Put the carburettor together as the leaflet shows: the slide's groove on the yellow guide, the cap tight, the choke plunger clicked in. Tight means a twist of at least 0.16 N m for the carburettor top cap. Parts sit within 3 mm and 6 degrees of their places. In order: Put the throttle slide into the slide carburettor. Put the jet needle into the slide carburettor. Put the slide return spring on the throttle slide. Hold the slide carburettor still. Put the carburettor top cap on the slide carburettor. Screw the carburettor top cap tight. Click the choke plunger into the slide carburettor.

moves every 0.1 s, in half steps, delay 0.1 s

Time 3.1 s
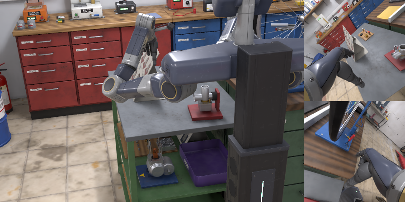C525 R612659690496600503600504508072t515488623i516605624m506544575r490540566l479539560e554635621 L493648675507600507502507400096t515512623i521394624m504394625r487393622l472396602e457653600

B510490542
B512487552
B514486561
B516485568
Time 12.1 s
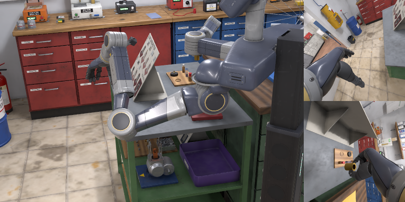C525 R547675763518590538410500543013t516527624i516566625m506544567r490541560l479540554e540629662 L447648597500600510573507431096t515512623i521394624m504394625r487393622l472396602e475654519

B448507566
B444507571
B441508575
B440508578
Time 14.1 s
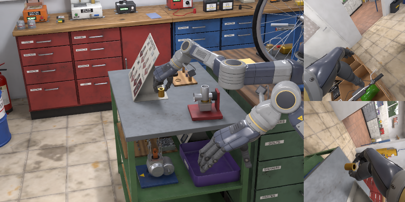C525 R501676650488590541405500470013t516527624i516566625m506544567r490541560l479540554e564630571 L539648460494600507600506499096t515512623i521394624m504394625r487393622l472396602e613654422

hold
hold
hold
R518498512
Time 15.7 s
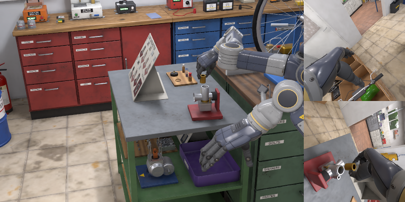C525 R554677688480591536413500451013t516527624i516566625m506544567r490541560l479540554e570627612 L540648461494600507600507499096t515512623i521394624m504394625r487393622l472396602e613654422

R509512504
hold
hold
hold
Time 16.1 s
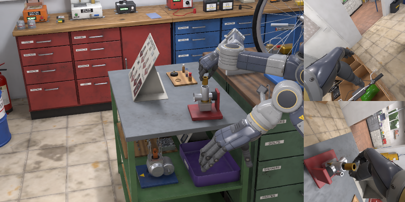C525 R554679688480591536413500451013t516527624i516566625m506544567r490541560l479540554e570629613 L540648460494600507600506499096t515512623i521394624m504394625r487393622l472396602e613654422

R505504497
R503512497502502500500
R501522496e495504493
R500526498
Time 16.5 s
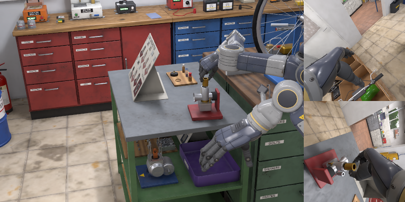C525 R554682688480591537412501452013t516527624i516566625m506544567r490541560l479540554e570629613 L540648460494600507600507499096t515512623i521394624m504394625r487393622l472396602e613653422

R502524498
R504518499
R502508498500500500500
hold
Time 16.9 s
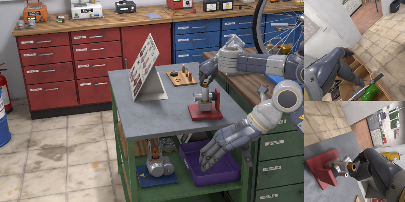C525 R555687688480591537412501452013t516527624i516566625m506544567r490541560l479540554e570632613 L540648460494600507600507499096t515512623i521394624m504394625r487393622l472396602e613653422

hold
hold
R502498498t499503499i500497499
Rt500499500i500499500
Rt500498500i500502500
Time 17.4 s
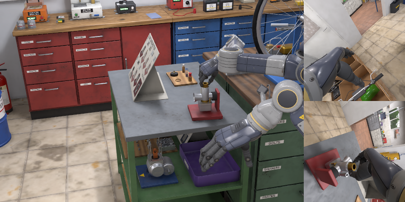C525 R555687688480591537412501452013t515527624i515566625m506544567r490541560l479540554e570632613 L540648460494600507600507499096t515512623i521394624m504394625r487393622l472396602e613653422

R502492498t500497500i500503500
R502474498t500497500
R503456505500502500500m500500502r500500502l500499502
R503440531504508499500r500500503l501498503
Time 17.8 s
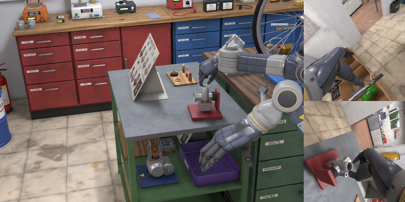C525 R554684688480591537412501452018t515524624i515569625m506544567r490541560l479540554e570630613 L540648460494600507600507499096t515512623i521394624m504394625r487393622l472396602e613653422

R505436562511514498500m500500506r500500504e513474523
R505464591517524498500l501499502e517490534
R504496611521532498500m500500505r500500502l500500502e519512537
R504514620525534499500m500500502r500500502e519526535
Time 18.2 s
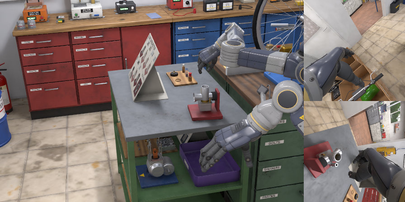C525 R555674704488587548406506465019t515523624i515570625m506544572r490541564l479538557e574628620 L540648460494600507600507499096t515512623i521394624m504394625r487393622l472396602e613653422

R504514620528534502500m500500502e520532537
R506514620530532503500m500500501l500500501e524532538
R507514618530530504500r500499501e533532546
R506512612525524506500l500501501e544526551
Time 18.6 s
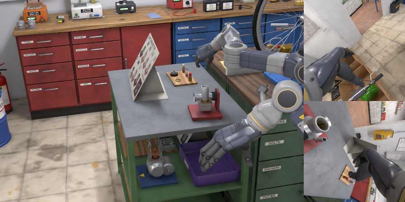C525 R557677732502576565401511491018t515523624i515570625m506544574r490541565l479538559e580634630 L540648460494600507600507499096t515512623i521394624m504394625r487393622l472396602e613653422

R507512600520518504500
R505508573512510503500
R505506544
R502500519
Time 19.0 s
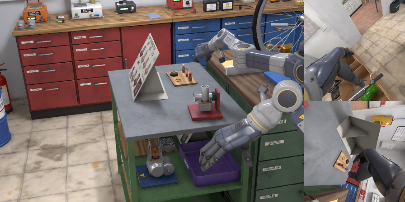C525 R558679752509569572400509504018t515523624i515570625m506544574r490540566l479539559e593637642 L540648461494600507600507499096t515512623i521394624m504394625r487393622l472396602e613653422

hold
hold
hold
hold
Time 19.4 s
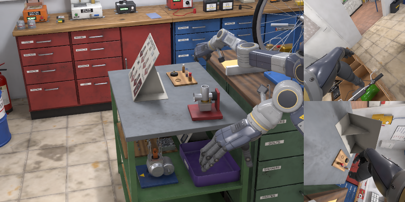C525 R558679753509568573400509503018t515523624i515570625m506544574r490540566l479539559e594637643 L540648460494600507600507499096t515512623i521394624m504394625r487393622l472396602e613653422

hold
B502499499
B507495497
B515489495
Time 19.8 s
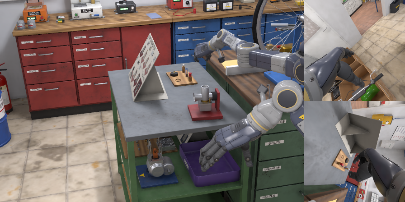C525 R558679754509568573400508504018t515523624i515570625m506544574r490540566l479539559e593638644 L540648461493600507600507499096t515512623i521394624m504394625r487393622l472396602e611653423

R498502502 B524482492
B531477489
R497506505500500500500 B537472487
R500502502 B543468485
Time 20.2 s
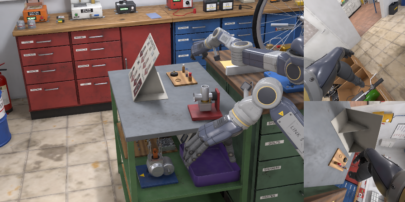C525 R551679763511568573401509506018t515523624i515570625m506544574r490540566l479539559e582638653 L525648471494600507600507496096t515512623i521394624m504394625r487393622l472396602e593653432

B547465483
B550462482
B552461481
B553460480
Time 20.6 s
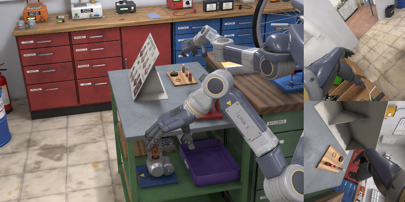C525 R540679781514568572401508512018t515523624i515570625m506544574r490540566l479539559e564638670 L498648491494600508599507491096t515512623i521394624m504394625r487393622l472396602e563653448

B553460480
B552461482
B549463483
B545466484
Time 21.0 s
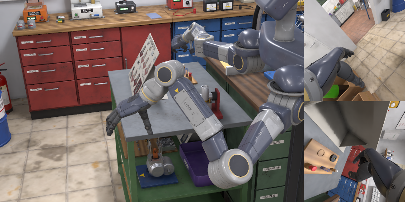C525 R528680802519568571402508517018t515523624i515570625m506544574r490540566l479539559e547638689 L469648514495600508599506485096t515512623i521394624m504394625r487393622l472396602e533653468

B540470485
B534475488
B527480490
B519485493
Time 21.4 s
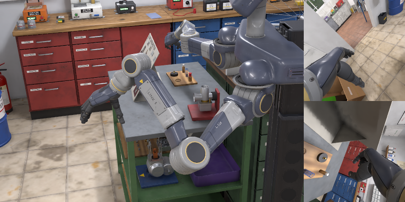C525 R521680817521568570403509522018t515523624i515570625m506544574r490540566l479539559e536637703 L450648532495600508598506481096t515512623i521394624m504394625r487393622l472396602e513653482

B512491496
hold
hold
hold
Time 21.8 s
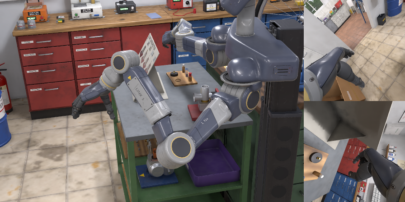C525 R519679821522568570403508523018t515523624i515570625m506544574r490540566l479539559e533637705 L445648537495600508598506479096t515512623i521394624m504394625r487393622l472396602e510654484

R503504497 L502504498
R500520500e502520500 L500518502e497516503
R500536500e502536500 L500534502e498534502
R500546498e500544500 L500546500e500544502
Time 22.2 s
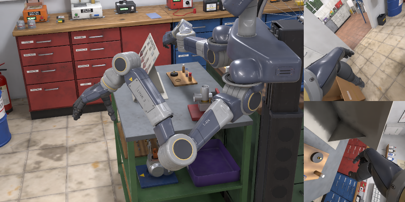C525 R520682821522568570403508523018t515523624i515570625m506544574r490540566l479539559e534642705 L445651537495600508598507479096t515512623i521394624m504394625r487393622l472396602e510658485

R501544496e500542500 L503546497e502544500
R503536497e500540500 L503540495e500540500
R503534497e500540500 L503538497e498540502
R502538498e502542500 L502538498e498540502
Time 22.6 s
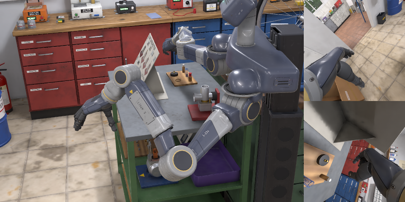C525 R520692821522568570403508523018t515523624i515570625m506544574r490540566l479539559e534651705 L445661537495600508598507480096t515512623i521394624m504394625r487393622l472396602e510667485

R500536498e500540500 L502536500e498536502
R502524498e500534500 L502526498e496528501
hold
hold
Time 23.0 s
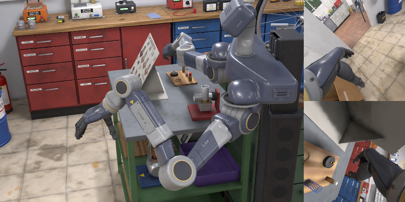C525 R519699821522568570403508523018t515523624i515570625m506544574r490540566l479539559e534658705 L445668537495600508598506479096t515512623i521394624m504394625r487393622l472396602e509673485

hold
hold
hold
R518498504502502500500
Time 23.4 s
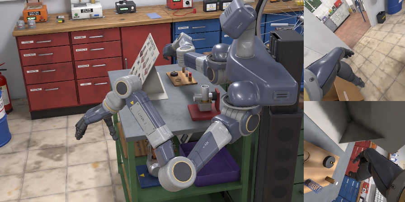C525 R520699821522568570403508523018t515523624i515570625m506544574r490540566l479539559e534657705 L445667537495600508598507479096t515512623i521394624m504394625r487393622l472396602e510673485

R537498510508504502500
R559502519518510504500
R572508526526514504500
R565520522524514503500
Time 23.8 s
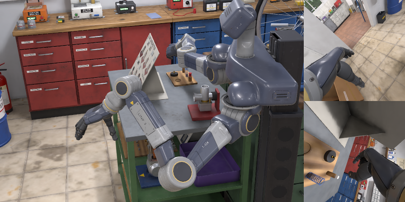C525 R529699824525562575404504529018t515523624i515570625m506544574r490540566l479539559e534660705 L445667537495600508598507479096t515512623i521394624m504394625r487393622l472396602e510673485

R546530514518510502500
R523526505
R508514500
R501504496
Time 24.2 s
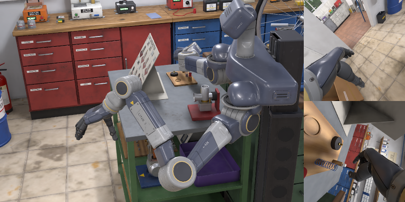C525 R537705828529554579406500534018t515523624i515570625m506544574r490540566l479539559e535664705 L445667537495600508598507479096t515512623i521394624m504394625r487393622l472396602e510673485

hold
hold
R502498498
Rt500505500i500496500
R502506498498504502500
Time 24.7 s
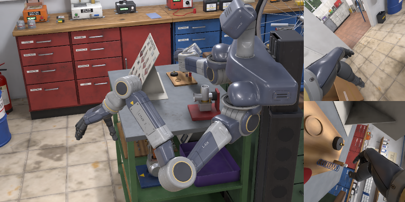C525 R537705827529554579406500534018t515523624i515570625m506544574r490540566l479539559e535664705 L445668537495600508598507479096t515512623i521394624m504394625r487393622l472396602e510673485

R502516500495508503500t500505500i500496500
R502524500493508503500t500505500i500495500
R500526498493506503500t500504500
R500518498495504503500t500504500i500495500
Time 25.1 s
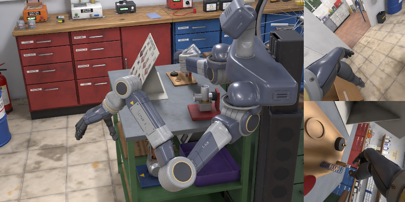C525 R537710828532558575408500539009t515530625i516564625m506544574r490540566l479539559e537666706 L445668537495600508598507479096t515512623i521394624m504394625r487393622l472396602e510673485

R500510498t499505500i500495500
R502504498i500495500
Rt499505500i500495500
Rt500503500i500495500
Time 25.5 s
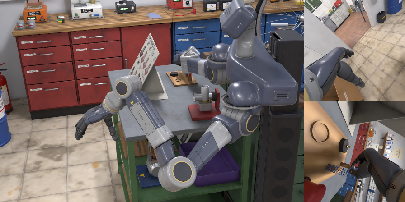C525 R537712828532559574408500540002t515534625i516559626m506544574r490540566l479539559e539667706 L445668537495600508598507479096t515512623i521394624m504394625r487393622l472396602e510673485

Rt501504499i501496499m500500499
Rt501505498i501496498m500500497r500501498l500500498
Rt501508498i501493498r500500497
Rm500500497l500500497
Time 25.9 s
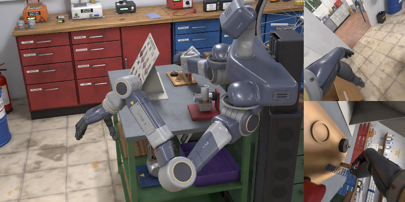C525 R537712828532559574408500540001t515535625i516558626m506544573r490540565l479539558e539667706 L445668537495600508598507479096t515512623i521394624m504394625r487393622l472396602e510673485

R500498498m500500497r500500497
hold
hold
R502490498i501494498m500500499r499501499l500501499e496490501
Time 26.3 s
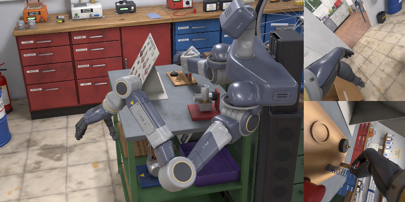C525 R537712828532559574408500540001t515535625i516557626m506544569r491540562l478539556e539667706 L445668537495600508598507479096t515512623i521394624m504394625r487393622l472396602e510673485

R502478498
R500450498
R502428492
R505418468497506503500
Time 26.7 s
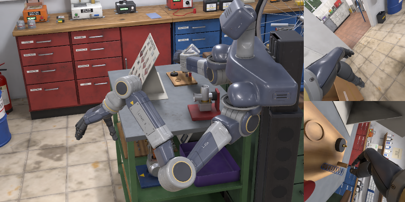C525 R537705828532559574408500540000t515535625i516557626m506544569r490541561l478540555e535662706 L445667537495600508598507479096t515512623i521394624m504394625r487393622l472396602e509673485

R509422442495510505500e421458458
R510438416492518508500e410456445
R515460395487528513500e405464430
R516474383484538517500e411466419 Le500502500
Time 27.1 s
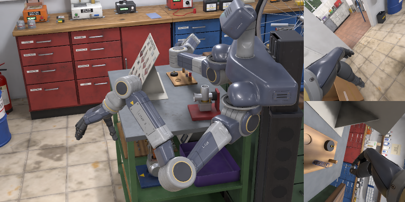C525 R539690813536564568413497549000t515535625i516557626m506544569r490541561l478540555e516653694 L445668537495600508598506480096t515512623i521394624m504394625r487393622l472396602e510673485

R516476379482546517500e422464415
R516478379482550515500e432466409
R516476379485552513500e442468408
R516478379486554509500e450480403
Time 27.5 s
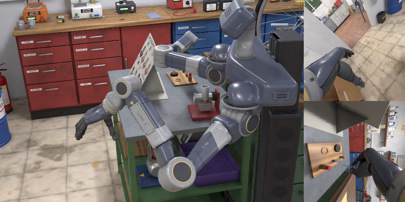C525 R542686786546576546435494576000t515535625i516557626m506544569r490541561l478540555e501645675 L445668537495600508598507480096t515512623i521394624m504394625r487393622l472396602e509673485

R516476381487554503500
R516476381488554499500
R518478381489556495500
R517478383492556492500e479554426
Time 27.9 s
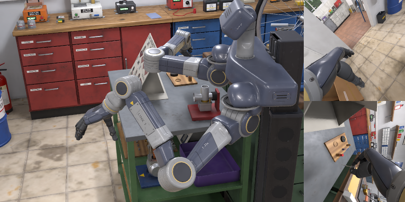C525 R545681759557580518470500595000t515535625i516557626m506544569r490541561l478540555e492649655 L445668537495600508598507479096t515512623i521394624m504394625r487393622l472396602e509673485

R517478383492556488500e487554430
R517480383493554484500e493558437
R517480383496552479500e500562443
R516480381497550477500e506564446
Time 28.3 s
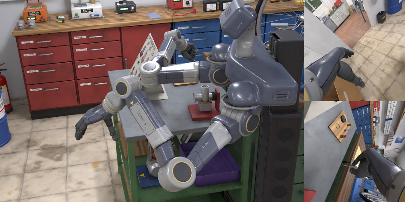C525 R548677732565575490510505599000t515535625i516557626m506544569r490541561l478540555e491661640 L445668536495600508598507479096t515512623i521394624m504394625r487393622l472396602e509673485

R516480381497548475500e510560447
R518486379497540475500e515556442
R516488379496530479500e519552432
R515496393497520485500e523544431
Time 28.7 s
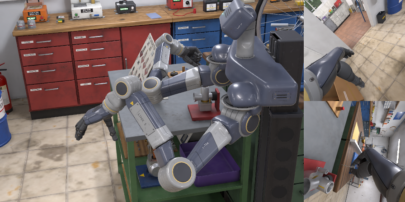C525 R551673704571563468541501591000t515535625i516557626m506544569r490541561l478540555e494673627 L445668536495600508598507480096t515512623i521394624m504394625r487393622l472396602e509673485

R512508419500510492500e525536440
R508514453e519524459
R506514481498502498500
R503510497 L502498502
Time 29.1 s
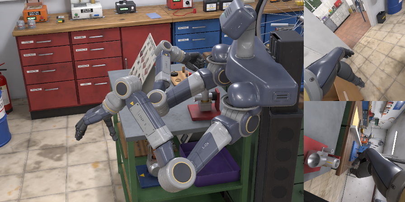C525 R553674688572559463547499589000t515535625i516557626m506544569r490541561l478540555e498679617 L445668536495600508598507480096t515512623i521394624m504394625r487393622l472396602e509673485

hold
hold
hold
hold
hold
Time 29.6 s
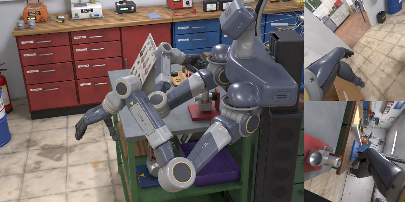C525 R553675688572559462547499588000t515535625i516557626m506544569r490541561l478540555e498680617 L445668536495600508598507479096t515512623i521394624m504394625r487393622l472396602e509673485

R502500502
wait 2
R502502500
R502508502504500499500
R503514505507500497500
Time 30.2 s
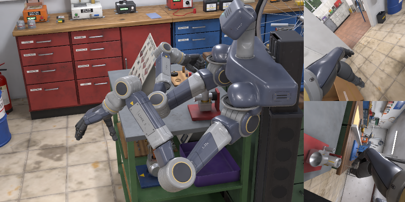C525 R553676688572559463547499588000t515535625i516557626m506544569r490541561l478540555e498681617 L445668536495600508598507479096t515512623i521394624m504394625r487393622l472396602e509673485

R503522503505500497500
R502528500
R502534500
R502536500
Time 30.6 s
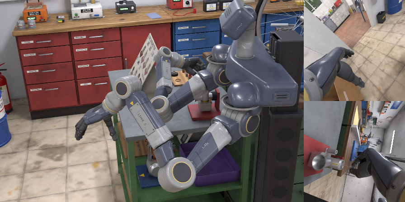C525 R553681689573558464547495588000t515535625i516557626m506544569r490541561l478540555e501686615 L445668536495600508598507479096t515512623i521394624m504394625r487393622l472396602e509673485

R502530500
R502520500
R502510500
R502504500
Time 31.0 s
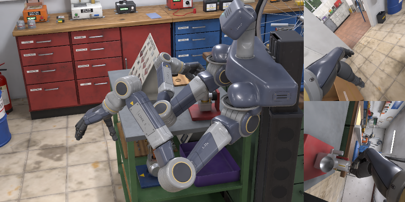C525 R553687689573558464547495588000t515535625i516557626m506544569r490541561l478540555e503689614 L445668536495600508598507479096t515512623i521394624m504394625r487393622l472396602e509673485

hold
hold
Rt501505499i501495499
R502500502t500502500i500498500
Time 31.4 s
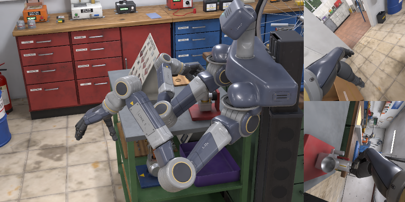C525 R553687689573559464547495588001t515535625i516557626m506544569r490541561l478540555e504689614 L445668536495600508598507479096t515512623i521394624m504394625r487393622l472396602e509673485

Rt500499500i500501500
R502494500t500498500i500502500
R502476500t500497499i500503499e489480502
R503456505t500496500i499504500e479466510
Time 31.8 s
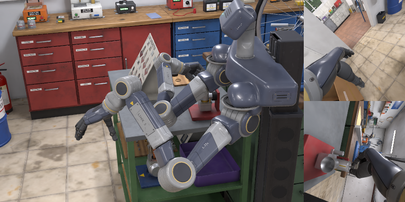C525 R553685689573559464547495588004t515533625i516559626m506544569r490541561l478540555e502688615 L445668536495600508598507479096t515512623i521394624m504394625r487393622l472396602e509673485

R499430524499498504500t500490499i499511499m500500502r500500502l500500502e464448535
R496416548498494508500t500490500i499511500m500499503e453426555
R494444583495488513500m500499504e456418570
R492480609494482519500i500504500r500500502l500500501
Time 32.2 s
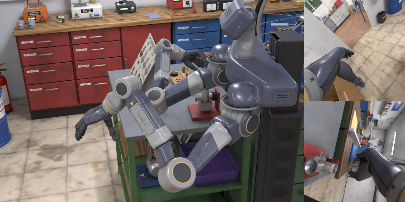C525 R552671700571563467543500590019t514523625i515570626m506543572r490541563l478540557e493672626 L445668536495600508598507479096t515512623i521394624m504394625r487393622l472396602e509673485

R492500621495476523500m500500502r500500502l501500501
R491506623496470528500m500501502r500500502e488428581
R489508623496468528500r500500502e495426577
R490508621496466526500l500499501e505430579
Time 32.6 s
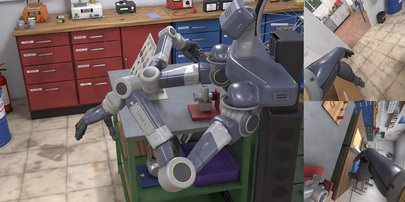C525 R550672727563574477523510597021t514522625i515572626m507544574r490541565l479540558e491656645 L445668537495600508598507479096t515512623i521394624m504394625r487393622l472396602e509673485

R488510622496464526500r500499501e515434581
R488510622498464526500e523436581
R490510621501464525500l501499501e533442583
R490508621501464523500e541448583
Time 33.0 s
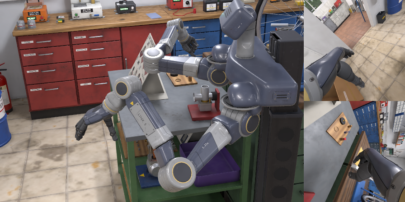C525 R547673754553584490495514599021t514522625i515572626m507544574r490540566l478539559e496642665 L445668537495600508598507479096t515512623i521394624m504394625r487393622l472396602e509673485

R488512620502462521500e551460587
R488512622504460519500e556484588
R488516620506460520500e563520596
R489526616506460518500
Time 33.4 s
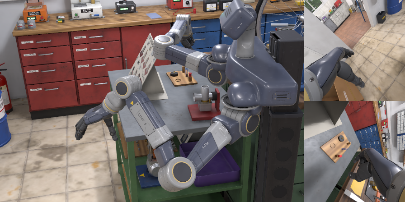C525 R544676782541591505466510593021t514522625i515572626m507544574r490540566l479539560e509638685 L445667537495600508598507479096t515512623i521394624m504394625r487393622l472396602e509673485

R488544612507462516500
R489558604507464514500
R491578586506470511500
R492594564506478510500
